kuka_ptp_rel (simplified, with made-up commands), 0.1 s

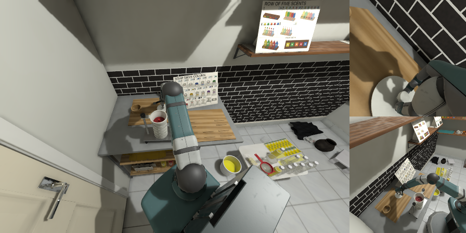R joints 26 58 78 6 0, 688 -294 838, 0 0 -100, 90 -44 0, 9, tips 15 28 124, 15 61 126, 7 44 69. Torso joints 649. Base. Head -39 49. Camera 1 123 1598, 51 -42 -75, -63 -77 0

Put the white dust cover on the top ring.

PTP_REL {A1 0.00, A2 -0.09, A3 0.01, A4 0.08, A5 0.00}
GRIP(0.0)
SET_middle({middle_x 0.0, middle_y 0.1, middle_z -1.0})
